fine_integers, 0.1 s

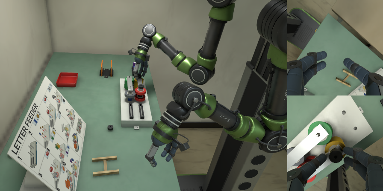R 373 -379 135, 1 0 -100, -57 -82 0, 33, tips 0 -26 145, 12 25 146, -12 25 147. L 358 258 178, 0 0 -100, 83 55 0, 34, tips 0 26 146, 12 -25 146, -12 -25 147. Base. Camera 513 773 773, -13 -82 -55, -99 9 9
37290,-37865,13472,29975,-9313,114,3347,0,-2596,14523,1152,2464,14647,-1152,2459,14682,35793,25762,17827,-14865,-27665,-47,3397,0,2585,14559,1152,-2509,14642,-1152,-2536,14671,0,0,0

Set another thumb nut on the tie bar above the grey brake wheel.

37305,-37898,13442,29961,-9354,82,2538,0,-2196,14523,1151,1964,14647,-1152,1959,14682,35829,25735,17825,-14863,-27660,-58,3374,0,2578,14563,1152,-2556,14610,-1152,-2554,14666,2,-5,-4
